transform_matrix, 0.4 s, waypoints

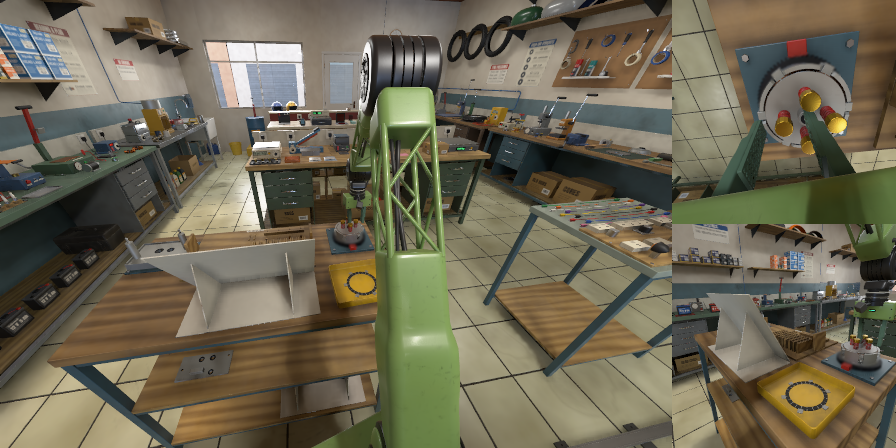R 776 -236 93, 0 0 -100, 9 100 0, 50. Base. Head -22 32. Camera 23 161 623, 78 -31 -54, -37 -93 0
matrix: -0.996 0.091 -0.002 0.776 0.091 0.996 0.001 -0.236 0.002 0.000 -1.000 0.093; gripper: 0.050
base: 0.000 0.000 0.000
head: -0.381 0.565

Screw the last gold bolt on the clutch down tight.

matrix: -0.996 0.091 -0.002 0.760 0.091 0.996 0.000 -0.230 0.002 0.000 -1.000 0.170
